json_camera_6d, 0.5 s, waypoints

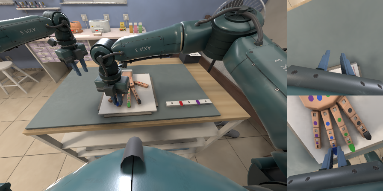R -110 26 428, -1 70 71, 99 10 -8, 13. L -316 -125 514, 0 70 71, 46 -63 62, 30. Base. Head -4 45. Camera 377, 0 -70 -71
{"right": {"position": [-0.110, 0.026, 0.428], "rotation": [0.126, -0.704, 0.699, 0.992, 0.096, -0.082], "gripper": 0.013}, "left": {"position": [-0.316, -0.125, 0.514], "rotation": [-0.886, -0.330, 0.325, 0.463, -0.633, 0.620], "gripper": 0.030}, "base": [0.000, 0.000, 0.000], "head": [-0.077, 0.793]}

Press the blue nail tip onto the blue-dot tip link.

{"right": {"position": [-0.109, 0.031, 0.432], "rotation": [0.115, -0.703, 0.702, 0.993, 0.085, -0.078], "gripper": 0.000}, "left": {"position": [-0.317, -0.124, 0.516], "rotation": [-0.886, -0.328, 0.327, 0.463, -0.636, 0.617], "gripper": 0.030}, "base": [0.000, 0.000, 0.000], "head": [-0.075, 0.792]}
